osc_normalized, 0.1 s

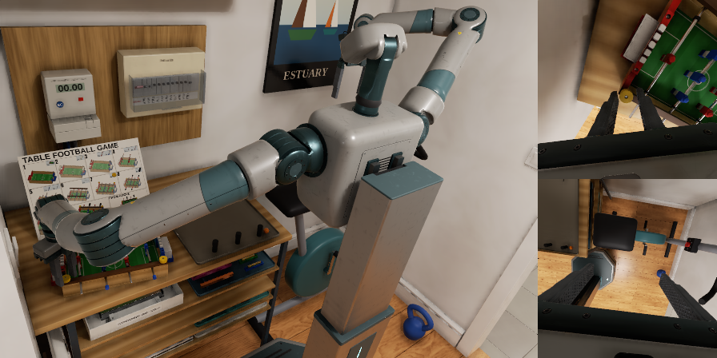R 462 -386 1377, 0 0 -100, 0 -100 0, 128. L 419 704 921, 0 -1 -100, 47 -88 1, 36. Base. Camera -569 806 1903, 65 -54 -53, -57 -81 14

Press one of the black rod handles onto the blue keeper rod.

[0.000, 0.000, 0.000, 0.000, 0.000, 0.000, -1.00, 0.000, -0.002, 0.077, 0.000, 0.000, 0.000, 0.44, 0.000, 0.000, 0.000]
